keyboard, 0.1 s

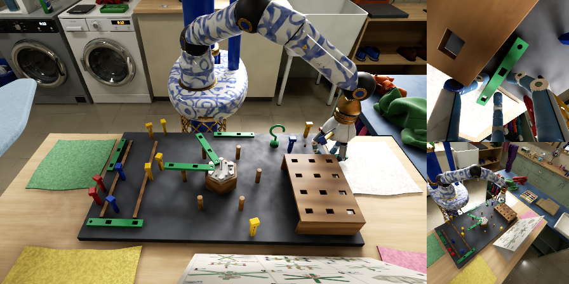R 368 581 548, 0 100 -1, -15 1 99, 37, tips 0 -27 147, 23 13 146, -23 14 146. Base. Camera 614, -1 69 73, 100 1 0

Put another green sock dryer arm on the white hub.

> x7 thumb 0 2 0 index -2 -1 0 middle 2 -1 0
